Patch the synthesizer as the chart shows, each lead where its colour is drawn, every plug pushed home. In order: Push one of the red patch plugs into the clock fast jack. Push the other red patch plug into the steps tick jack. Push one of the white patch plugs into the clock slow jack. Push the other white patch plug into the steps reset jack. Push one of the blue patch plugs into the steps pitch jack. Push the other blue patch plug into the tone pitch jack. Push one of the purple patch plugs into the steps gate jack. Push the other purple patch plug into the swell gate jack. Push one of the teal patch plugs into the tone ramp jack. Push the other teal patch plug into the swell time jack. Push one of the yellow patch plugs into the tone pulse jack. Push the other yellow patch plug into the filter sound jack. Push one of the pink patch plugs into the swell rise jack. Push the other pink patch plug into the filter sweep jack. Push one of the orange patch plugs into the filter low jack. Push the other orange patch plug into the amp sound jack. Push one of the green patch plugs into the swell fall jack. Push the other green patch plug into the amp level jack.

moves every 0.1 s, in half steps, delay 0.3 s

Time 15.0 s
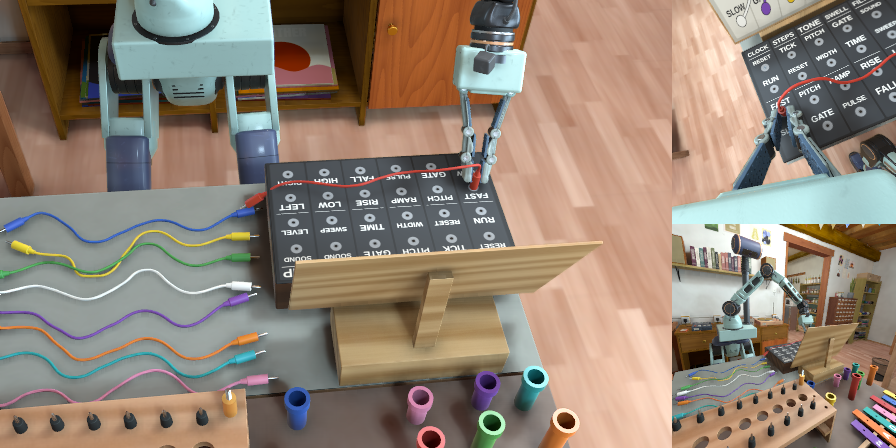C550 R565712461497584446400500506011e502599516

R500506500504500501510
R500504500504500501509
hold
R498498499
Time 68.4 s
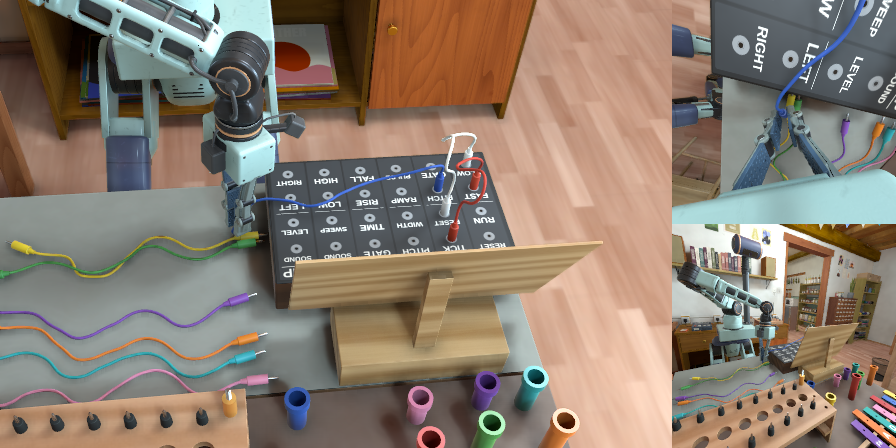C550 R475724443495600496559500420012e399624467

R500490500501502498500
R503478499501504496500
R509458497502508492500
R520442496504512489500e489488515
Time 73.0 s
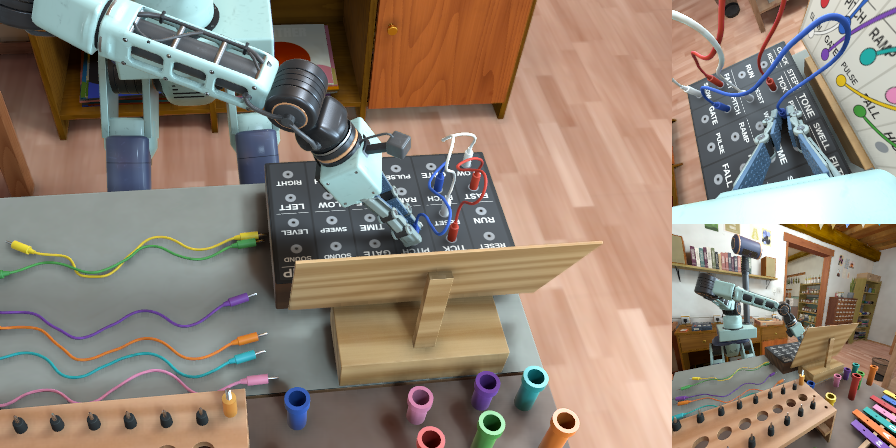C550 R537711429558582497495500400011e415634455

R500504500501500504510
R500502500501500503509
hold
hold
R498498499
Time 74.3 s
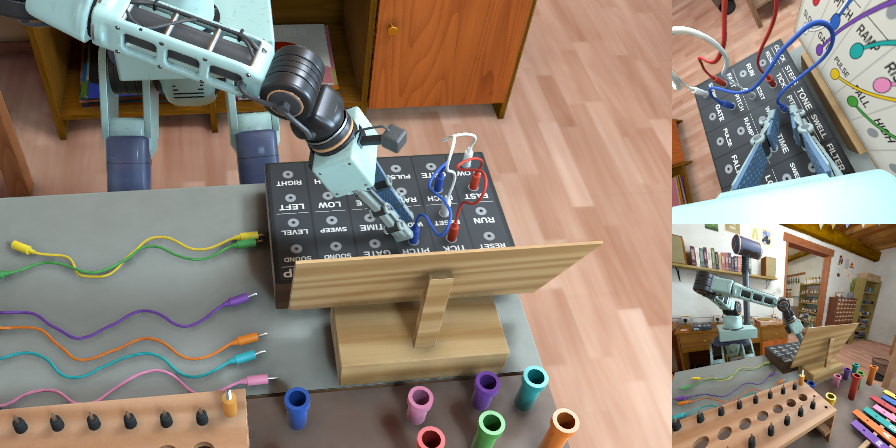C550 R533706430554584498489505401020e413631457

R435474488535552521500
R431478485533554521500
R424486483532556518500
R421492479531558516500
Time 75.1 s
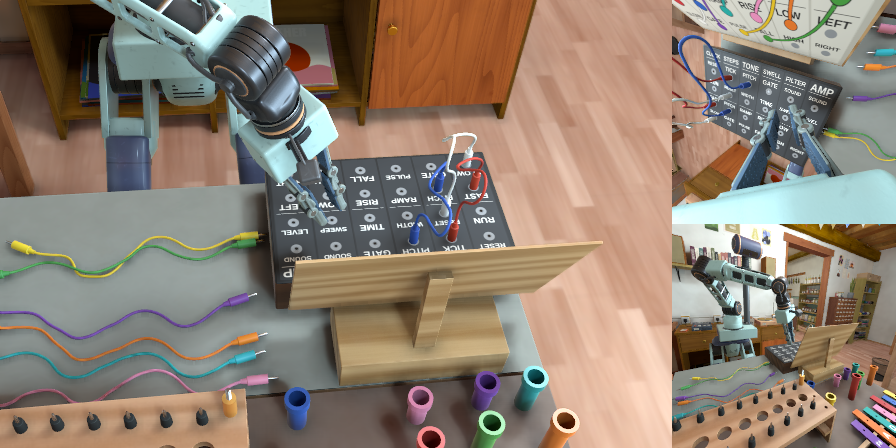C550 R505694425532594514422534447020e413616466

R431522474535558501500e470522501
R440528477536556499500e471530497
R446532477539554497500e471540491
R453536477540552494500
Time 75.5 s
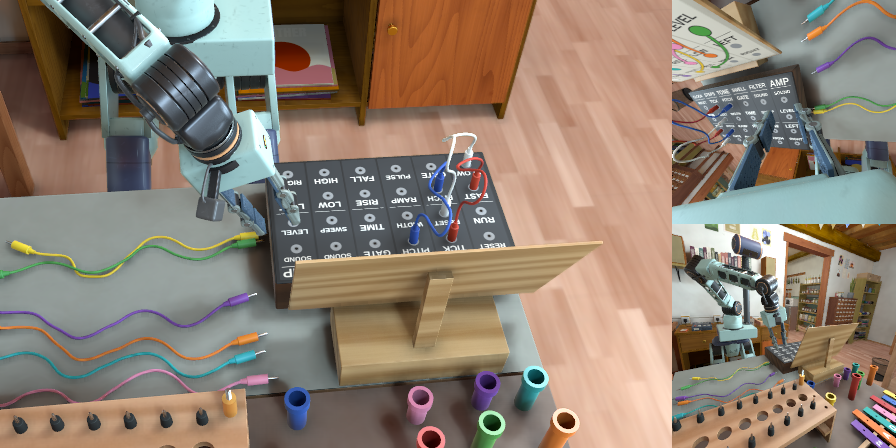C550 R488695419534591521407536496042e406617468

R463542478542552492500
R472544483545550491500
R482548484545546489500
R488552484546544487500
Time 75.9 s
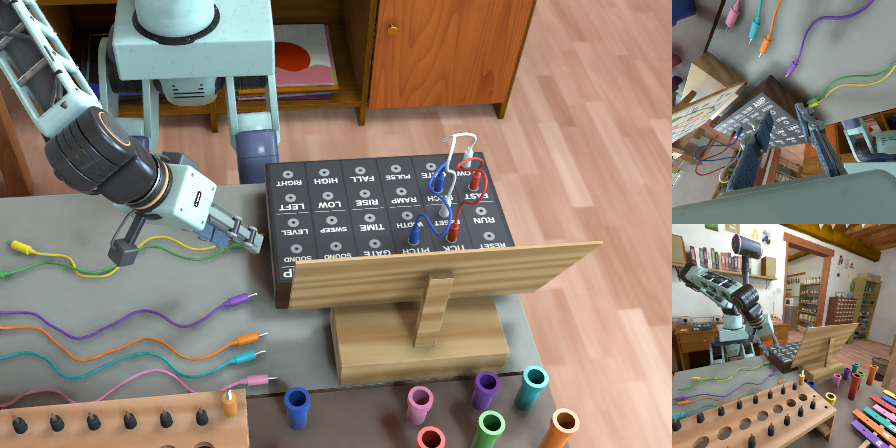C550 R476702414548582530416533544042e400625467

R498548487542538488500e483574486
R500542492537532488500
R502530494528524492500
R503520497516514495500
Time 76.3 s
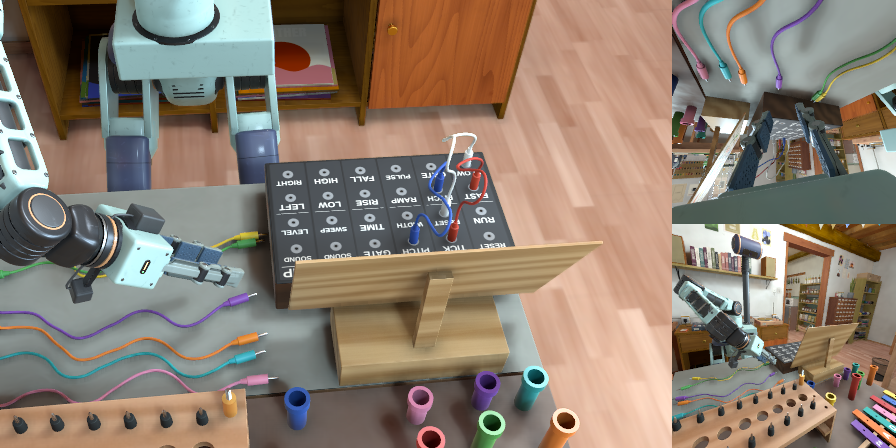C550 R472712410566566536441516579042e396640463

R503510499507506498500
hold
hold
R504504501500502500479
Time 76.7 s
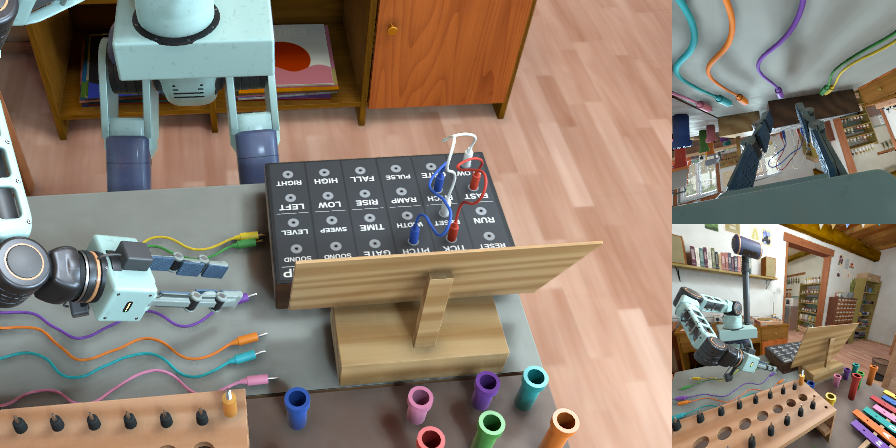C550 R472719408577553536457501590042e394651461

R506508502
R507516504
R511522505498502499500
R511524505
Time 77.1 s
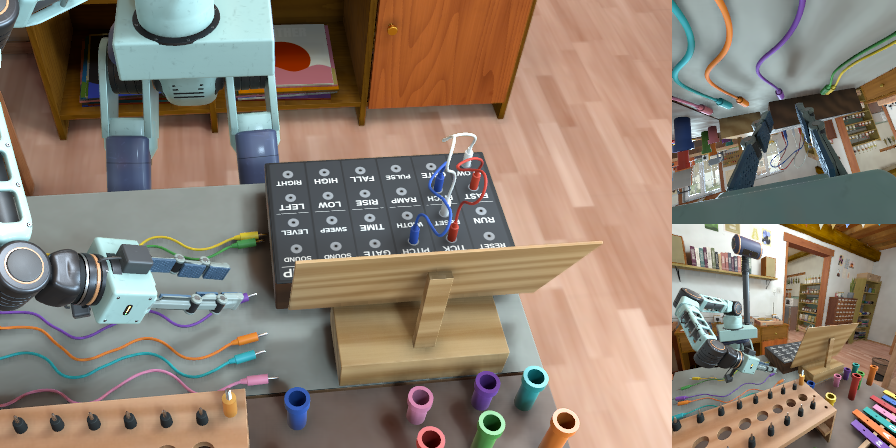C550 R472720408578552536458500591042e394651461

R506524506500502500500
R503524503
R502520501
R500514500
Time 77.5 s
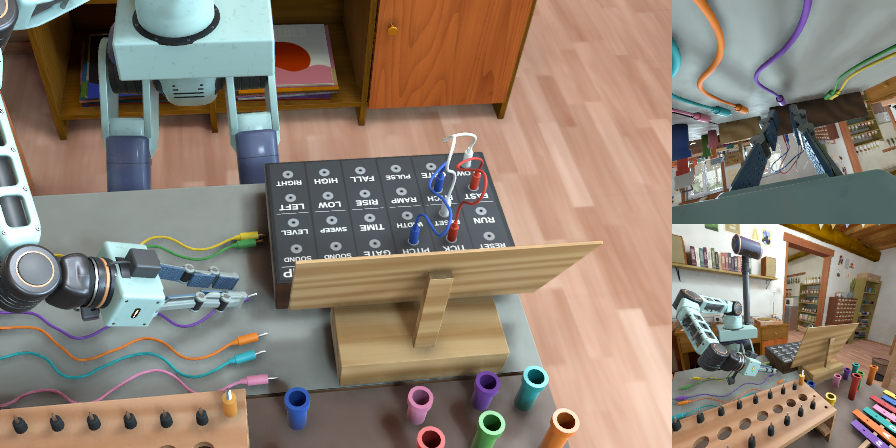C550 R474724409578552535459501591021e393653461

R500508500
hold
hold
R500504500499500502490
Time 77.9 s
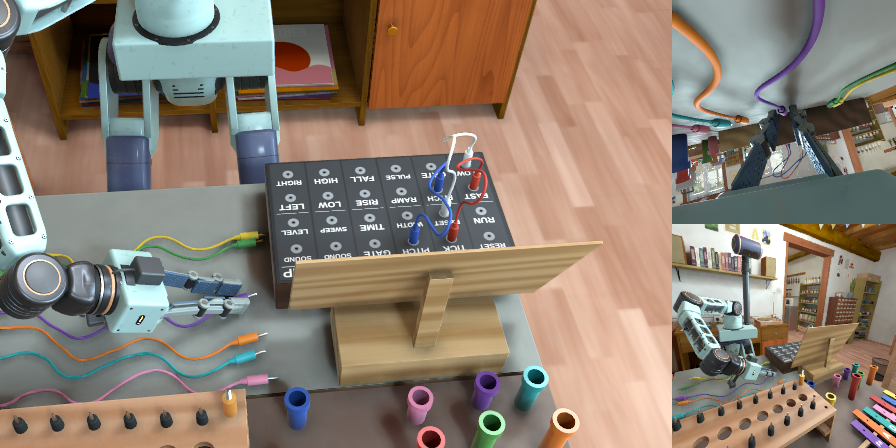C550 R475728410578552534460500592021e393655461

R500504500499500502490
R500504500499500502490
R499504497500500500485
hold
hold
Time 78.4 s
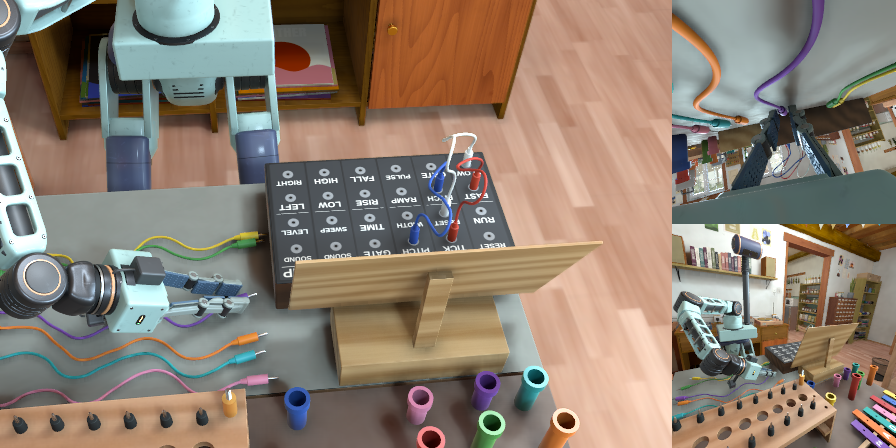C550 R475728410578552534460500592015e393655461

hold
hold
R501498498
R501492498
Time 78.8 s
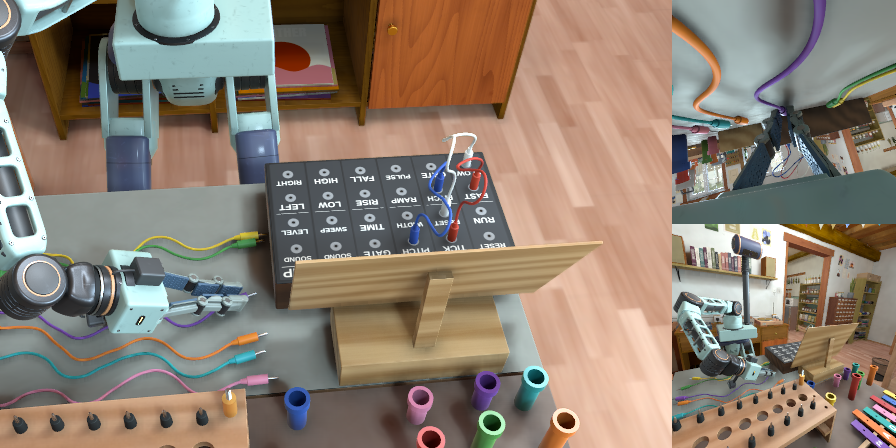C550 R475728410578551535460500591011e394655461

R501476504497500503500
R501458511494498506500e490458513
R502444521488494511500e489434522
R505436537484490518500e497404530
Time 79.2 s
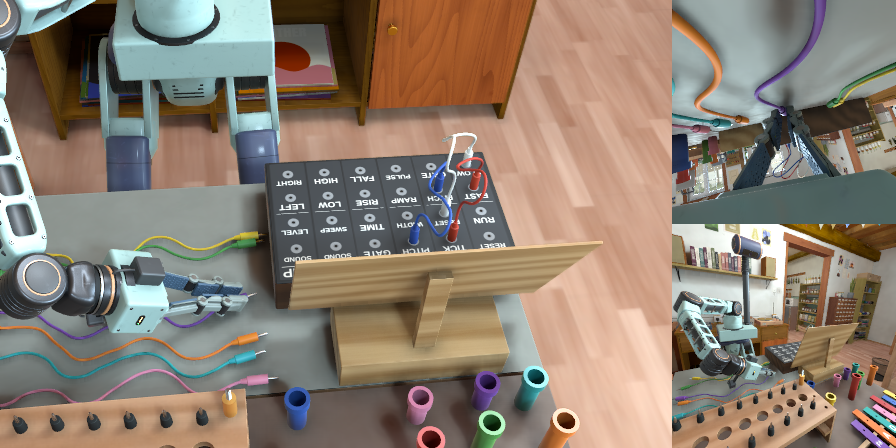C550 R475727410578552534460500592011e394654461

R515432553477486526500e508378540
R522436563471482533500e524366551
R531442570468478534500
R540448573469478532500
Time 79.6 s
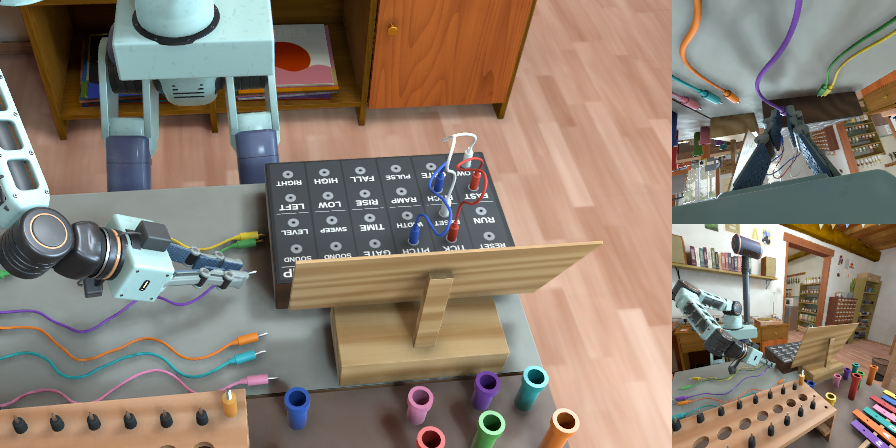C550 R476716415572562532456504590011e392639466

R551454572472478529500
R555460572473478525500
R564466570476478522500e572420552
R567472567479480521500e572438543
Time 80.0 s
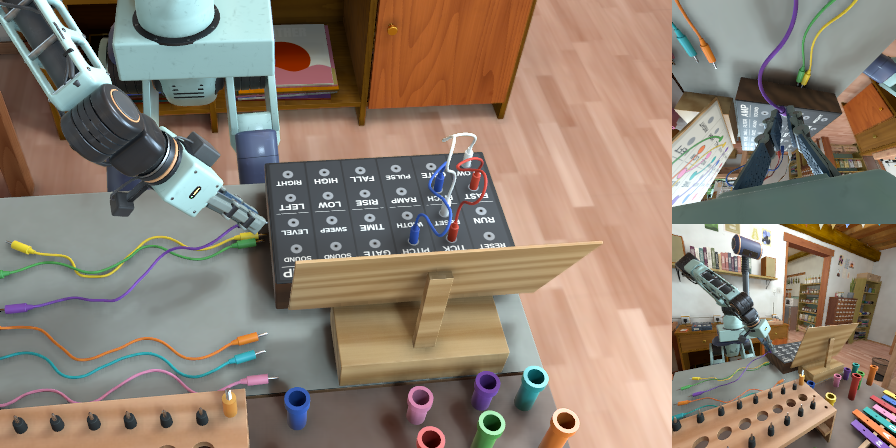C550 R482704430549584523442512580011e400610478

R574476565480478519500e575448540
R577482562481478515500e575460534
R582488559481478513500e575468528
R585492558484478512500e576478519
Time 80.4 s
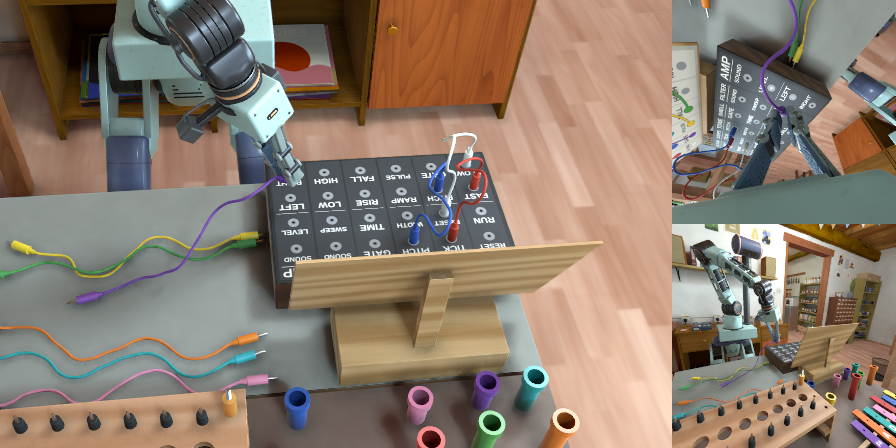C550 R496697446529595512427514567011e417591490

R588496555482478511500e576486511
R588502548480478511500e574494504
R589508544476476511500e580502498
R591514539472474514500e590510494
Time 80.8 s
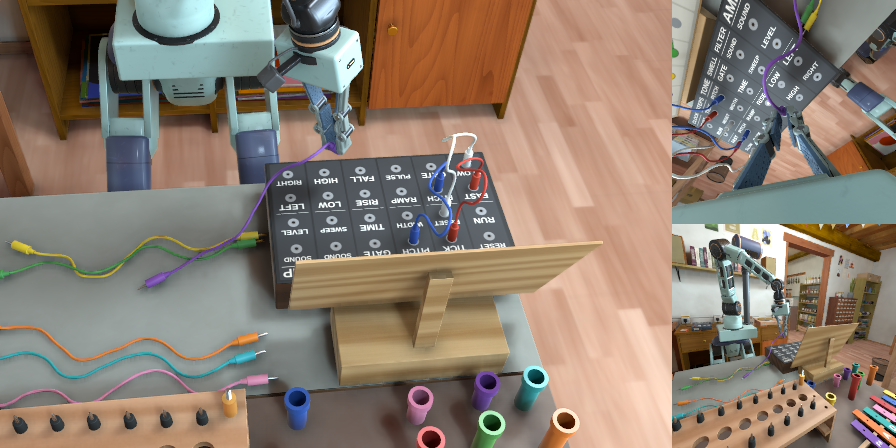C550 R513694459517599502415513552011e434584496

R589522532467472517500e602516494
R580530525461472519500e607524498
R568534517457472518500e606530502
R553532506459476519500
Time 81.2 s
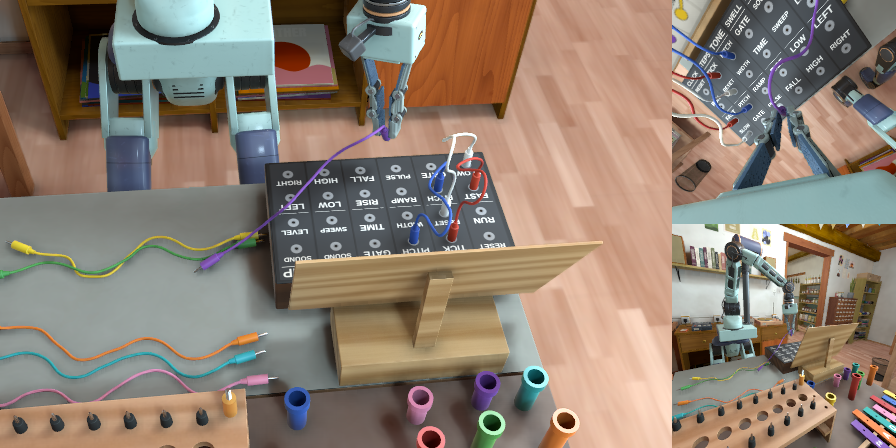C550 R532696468507599487406512533011e452584495

R534526500466482515500
R520518498478488510500
R509508499488492505500
R503504499
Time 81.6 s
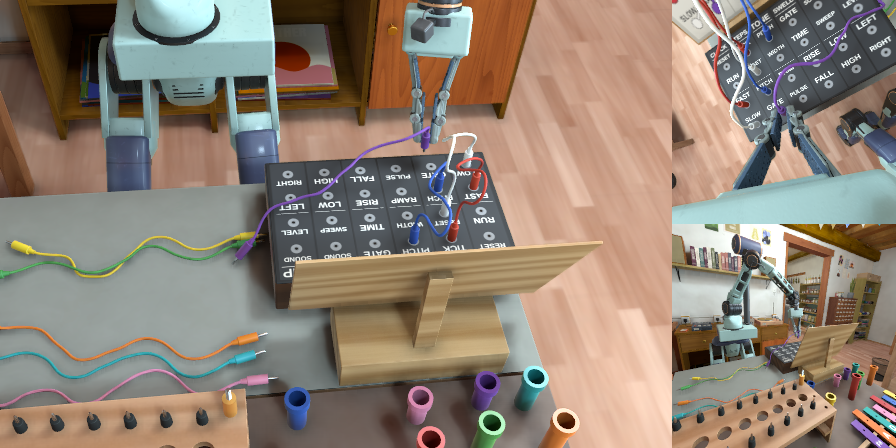C550 R547703472498591459401504512011e475591495

hold
hold
R500500500499500502500
hold
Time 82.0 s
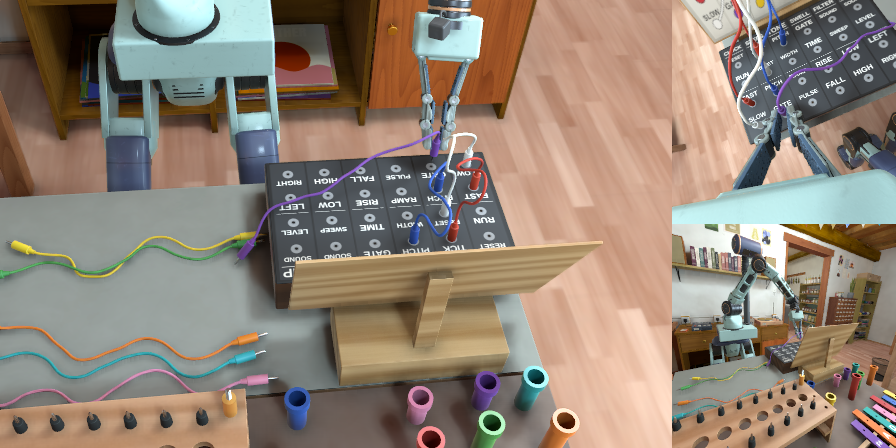C550 R550705471497586448400500505011e482593496

hold
R500504500
R502510501498500499500
R502514501
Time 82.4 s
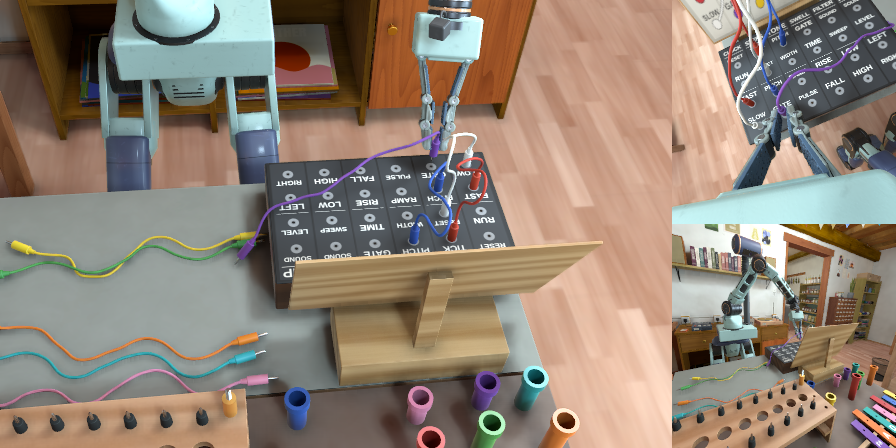C550 R550705471497586448400499505011e482594496

R500514500
R500514500
R500514500
R500516500
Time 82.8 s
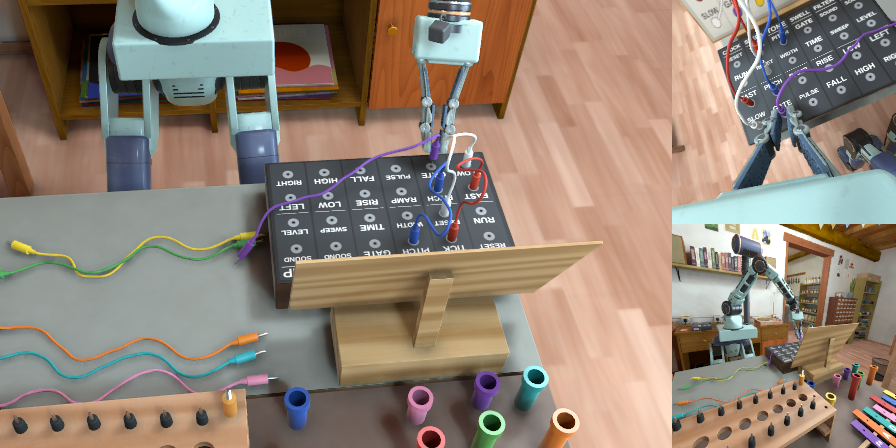C550 R550707471497585447400500505011e483594496

R500520500
R500526500
R500526500
R500530500
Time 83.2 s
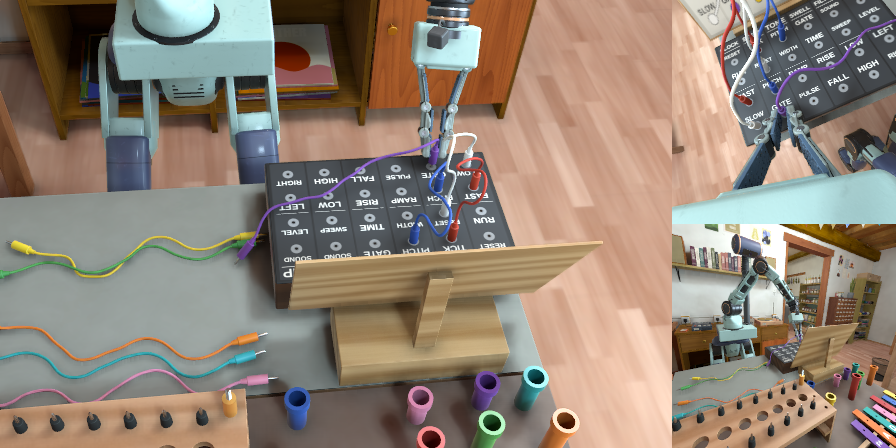C550 R550709471497585447400500505011e485596496

R500532500
hold
hold
hold
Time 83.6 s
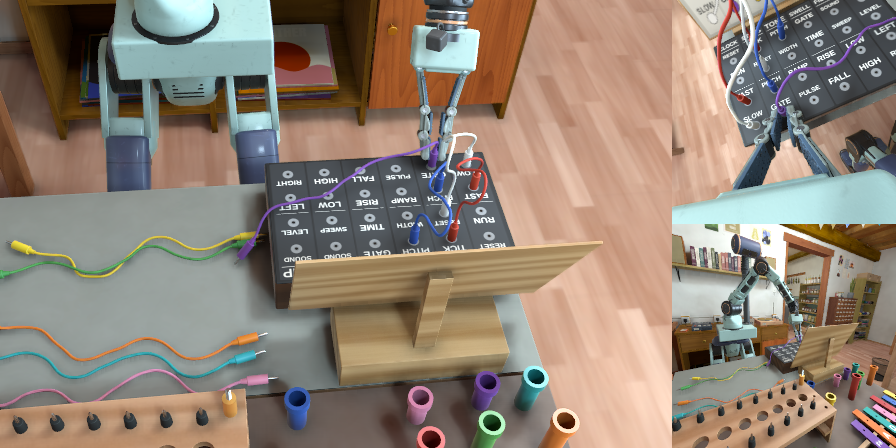C550 R550711471497584446400500505011e486597496

R500512500
R500504500506500500510
R500502500504500499509
R500502500502500501500
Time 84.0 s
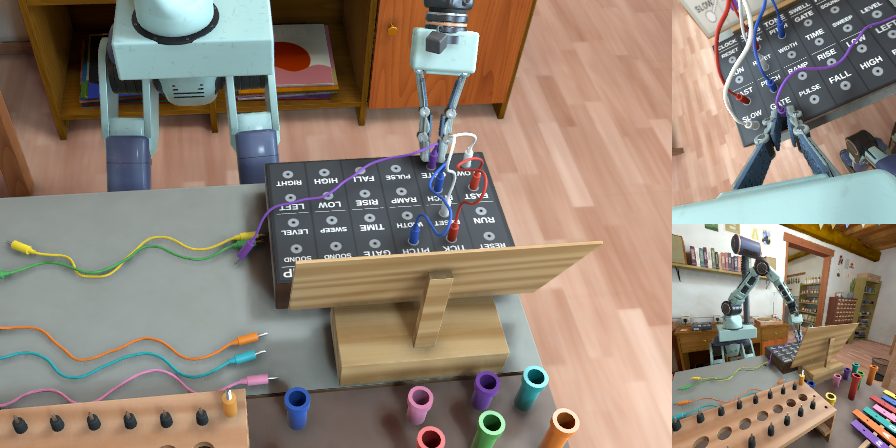C550 R550712471497584446400500505011e487597495

hold
R499498502
R501492504
R501484509502498501500
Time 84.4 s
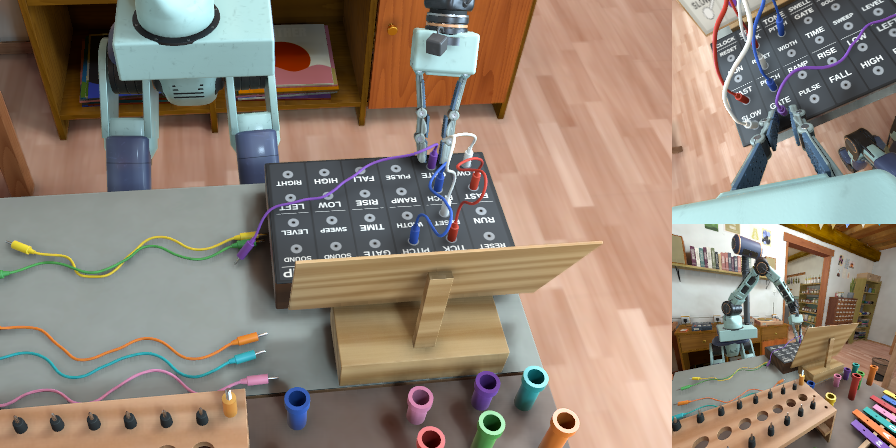C550 R550712471497585447400499505020e486597495

R499472516503494503500
R492460520506488506500
R479452521513476510500e446470504
R464448516521466515500
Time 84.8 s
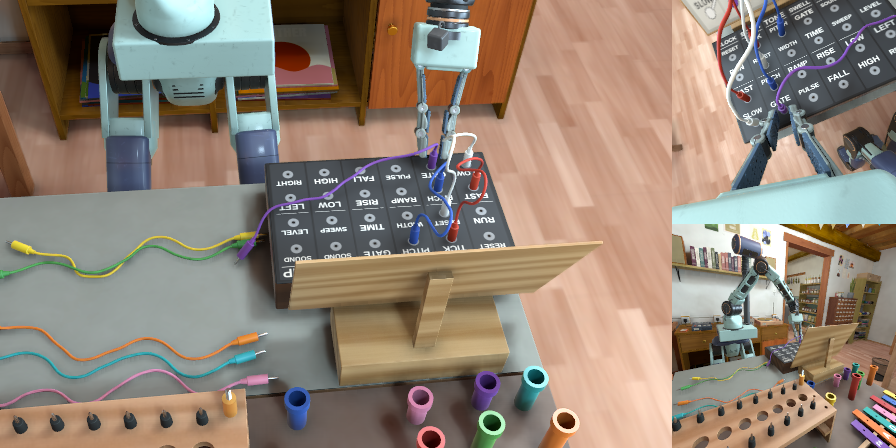C550 R550710473497586448400499504020e485596496

R444456504522460517500
R428466494521458519500
R416480482521458521500e415472511
R409490476517458518500e421478511
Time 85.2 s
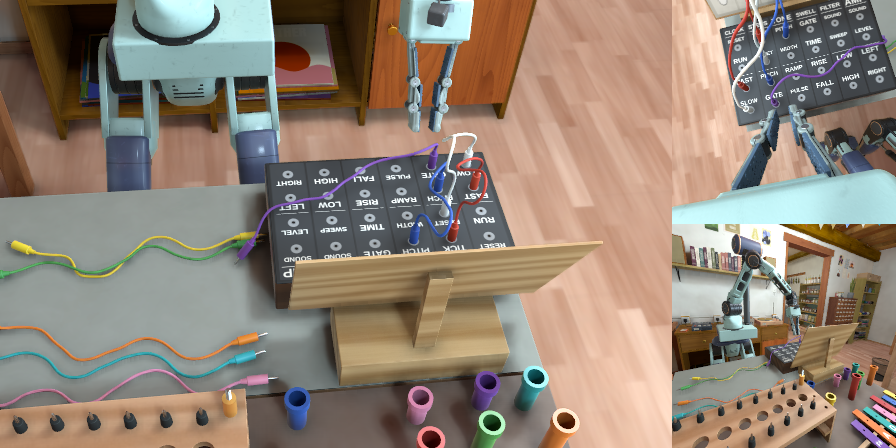C550 R544699477499591458402491484020e474589498

R406500471514460517500e426480517
R405504468510462516500e438486518
R408510467509464518500
R408512465509464518500
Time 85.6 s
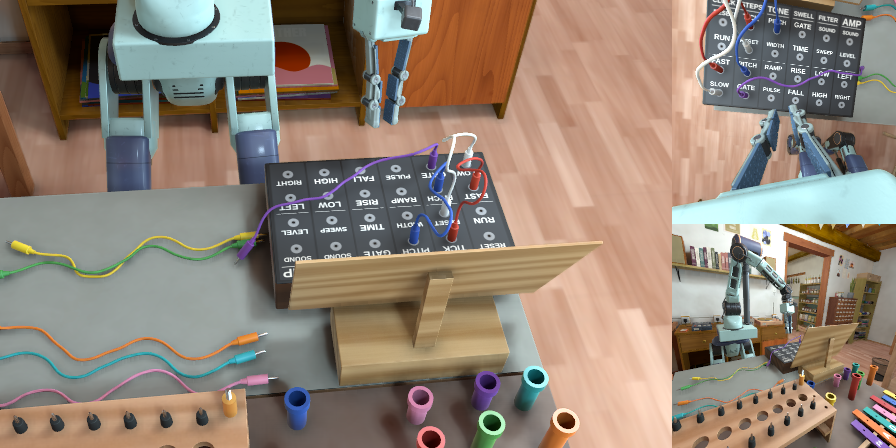C550 R526695473498595470414483452020e455582501

R408516465509462519500
R412518466506460521500e457508489
R421520471506460521500e460512479
R438518478507466519500e472512477
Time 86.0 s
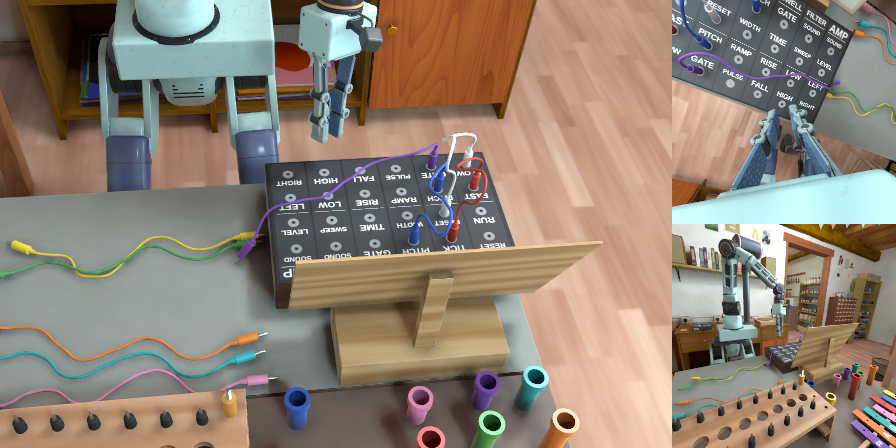C550 R506698466494597476433478429020e442580505

R459512485503474516500e485510481
R475508492503482511500
R487504496
hold
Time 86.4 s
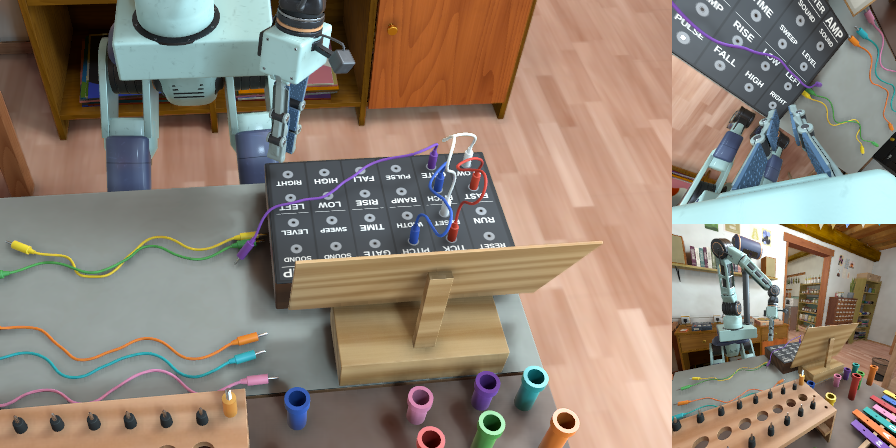C550 R490702460487597478459475412020e434581502

R500500500
hold
R501500498499500502524
R497500491501494503500
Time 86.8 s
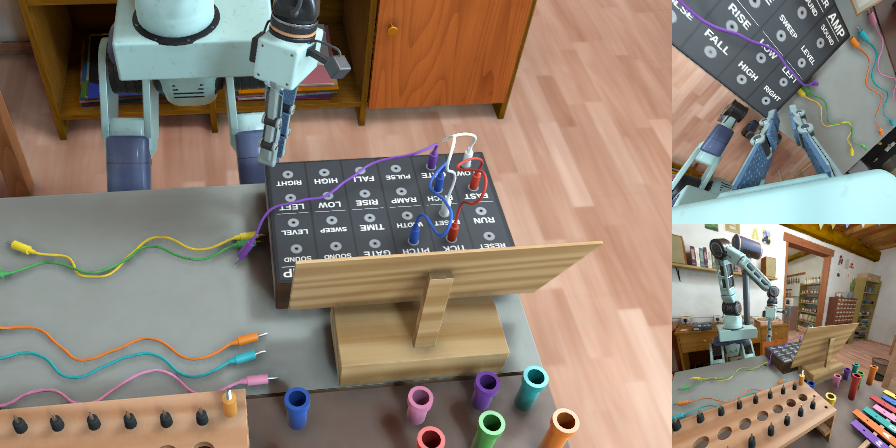C550 R488702459485596478465474410020e432582500

R494498479505486504500
R487498462508476507500
R481500446512466510500
R477504434513456512500
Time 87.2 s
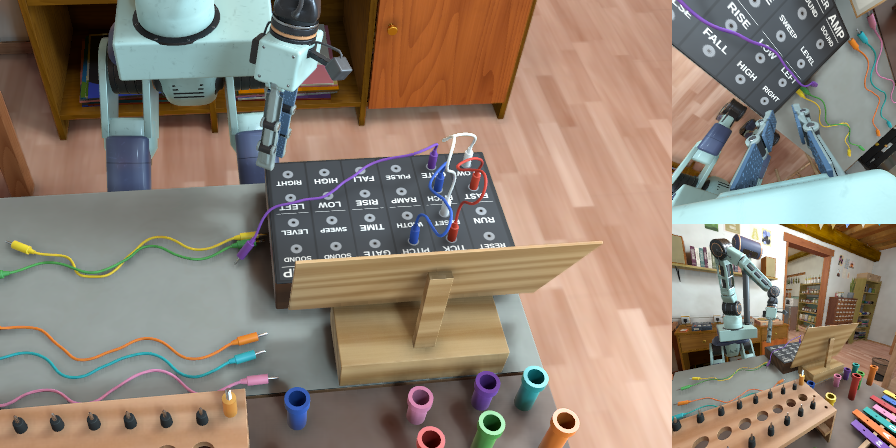C550 R487702458484596478468474409038e432583499

R476508428515450513500
R477512432516446515500e475552433
R480514443516448515500e482550442
R484514457514452515500e491540455
